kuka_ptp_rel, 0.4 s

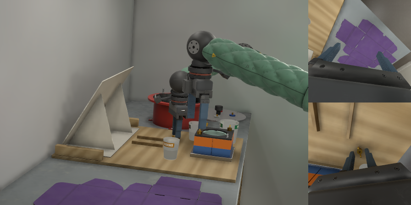R joints 123 56 -122 108 -75 80 42, 740 -343 40, 1 0 -100, 7 -100 0, 31. L joints 112 39 -91 89 106 -103 51, 824 197 234, 0 0 -100, 0 100 0, 110. Torso joints 455. Base. Camera 1236 1571 576, -20 -96 -21, -98 19 7

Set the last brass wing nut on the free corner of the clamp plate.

R: PTP_REL {A1 -0.66, A2 0.11, A3 -0.07, A4 0.20, A5 -0.48, A6 -0.49, A7 -0.21}
R: GRIP(4.6)
